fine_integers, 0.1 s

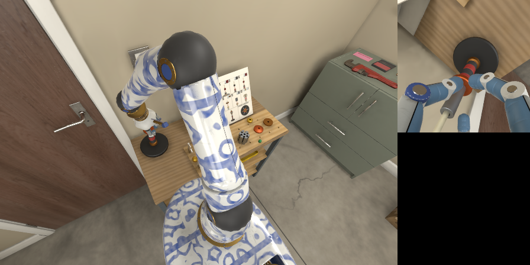R 520 70 243, 24 -19 -95, -16 96 -23, 40, tips 0 -10 146, 14 8 146, -50 29 147. Base. Head -29 54. Camera 3 117 867, 51 -28 -81, -48 -88 0
51966,6951,24252,-2703,28854,-3147,3960,0,-968,14609,1354,784,14642,-5026,2909,14654,0,0,0,-4993,9478

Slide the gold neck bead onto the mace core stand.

49574,1373,22998,1790,29868,-2556,3960,0,-1006,14613,1433,836,14640,-5034,2905,14648,-2,3,3,-4977,9464
